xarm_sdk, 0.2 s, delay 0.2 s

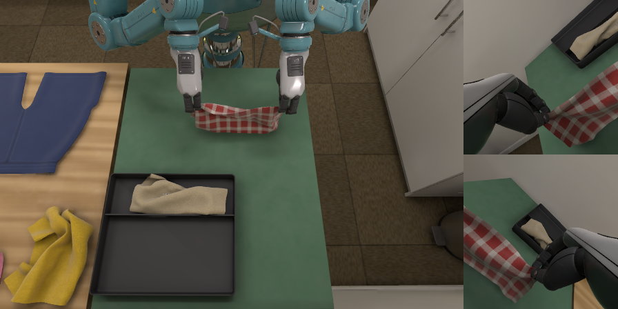R 404 -93 127, 3 -1 -100, 100 -9 3, 0, tips 16 44 122, 20 56 125, 4 53 124. L 428 118 127, 3 0 -100, -100 -1 -3, 0, tips 14 -47 122, 21 -57 126, 4 -54 124. Base. Camera 782 -47 699, -38 4 -93, 10 100 1
right.set_servo_cartesian([404.4, -93.0, 127.4, 178.2, 0.2, 84.6])
right.set_gripper_position(0)
right.move_thumb(15.8, 43.9, 122.1)
right.move_index(19.8, 56.2, 124.9)
right.move_middle(4.1, 53.2, 123.7)
left.set_servo_cartesian([428.2, 117.8, 126.7, -178.5, 0.0, -89.2])
left.set_gripper_position(0)
left.move_thumb(14.3, -46.8, 121.6)
left.move_index(20.9, -56.9, 125.7)
left.move_middle(4.0, -53.9, 124.1)
base.move(0.0, 0.0, 0.0)

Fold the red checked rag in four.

right.set_servo_cartesian([395.2, -98.2, 159.7, 178.6, 0.1, 90.7])
right.move_thumb(17.9, 62.1, 113.6)
right.move_index(19.6, 40.8, 118.6)
right.move_middle(4.4, 47.6, 120.8)
left.set_servo_cartesian([394.3, 113.9, 159.3, -178.8, 0.1, -89.2])
left.move_thumb(18.2, -63.9, 113.5)
left.move_index(19.7, -39.0, 117.7)
left.move_middle(4.9, -48.5, 121.9)
